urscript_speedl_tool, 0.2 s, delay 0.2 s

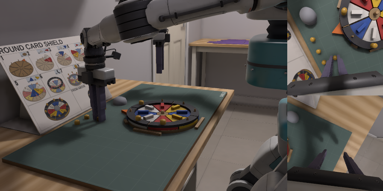R 71 255 1256, 1 100 0, 17 0 99, 71. L -154 332 862, 1 100 0, 77 -1 -64, 17. Base. Camera 359, -1 29 96, 100 2 0

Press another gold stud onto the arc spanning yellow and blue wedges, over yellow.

speedl(in_tool([0.000, 0.000, 0.000, 0.00, 0.00, 0.00]), a=5) # right
rq_move(113) # right
speedl(in_tool([0.000, 0.000, -0.029, 0.00, 0.00, 0.00]), a=5) # left
rq_move(255) # left
set_base([0.000, 0.000, 0.00])
